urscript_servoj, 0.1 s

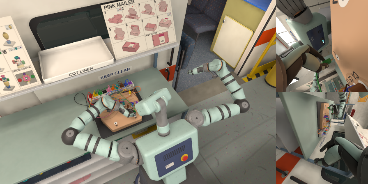R joints 135 134 -86 110 -64 77 63, 480 -433 180, 74 -5 -67, 8 100 2, 16, tips 12 19 105, 12 59 105, 5 36 62. L joints 118 84 -83 123 -28 72 7, 399 63 98, 7 -86 -51, 99 10 -3, 2, tips 14 -29 104, 14 -49 104, 6 -38 52. Torso joints 59. Base. Camera -220 322 1096, 58 -27 -76, -44 -90 -2
servoj([2.3534, 2.3389, -1.5068, 1.9147, -1.1108, 1.3404, 1.0985]) # right
rq_move(204) # right
set_thumb([0.012, 0.019, 0.105]) # right
set_index([0.012, 0.059, 0.105]) # right
set_middle([0.005, 0.036, 0.062]) # right
servoj([2.0653, 1.4597, -1.4492, 2.1522, -0.4956, 1.2650, 0.1221]) # left
rq_move(250) # left
set_thumb([0.014, -0.029, 0.104]) # left
set_index([0.014, -0.049, 0.104]) # left
set_middle([0.006, -0.038, 0.052]) # left
set_torso([0.059])
set_base([0.000, 0.000, 0.0000])

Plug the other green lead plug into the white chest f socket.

servoj([2.3539, 2.3395, -1.5055, 1.9144, -1.1109, 1.3418, 1.0982]) # right
set_middle([0.005, 0.037, 0.062]) # right
servoj([2.0952, 1.4606, -1.4886, 2.1534, -0.4837, 1.2629, 0.1083]) # left
rq_move(255) # left
set_thumb([0.015, -0.042, 0.099]) # left
set_index([0.016, -0.035, 0.098]) # left
set_base([0.000, 0.000, -0.0001])
